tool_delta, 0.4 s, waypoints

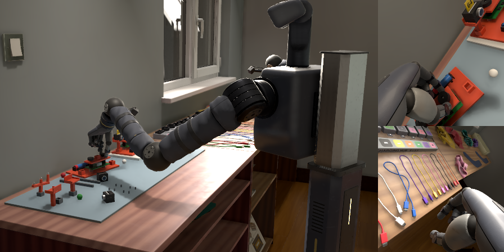R 377 340 2174, 9 100 2, -9 -1 100, 13, tips 15 27 124, 15 66 126, 7 44 74, -10 40 66, -22 39 60. L -325 479 1709, 0 100 -1, 67 -1 -74, 9, tips 16 -31 124, 15 -66 125, 6 -44 74, -10 -40 66, -22 -39 59. Base. Camera 551, 0 21 98, 100 -2 0

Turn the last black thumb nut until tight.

R500500500500500500499t500500500i500500500m500500500r500500500l500500500 L498496499501500575491t501481494i503518494m500500494r500500495l501499497 B500500500
